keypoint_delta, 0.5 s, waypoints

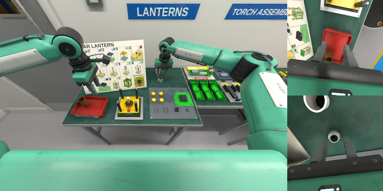R 129 458 546, 0 100 0, 100 0 -1, 40. L -228 342 310, 0 100 1, 0 1 -100, 42. Base. Head 0 52. Camera 513, 0 79 61, 100 0 0

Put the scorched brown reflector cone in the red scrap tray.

R501500500 L636512493501500499500500499 B500500500
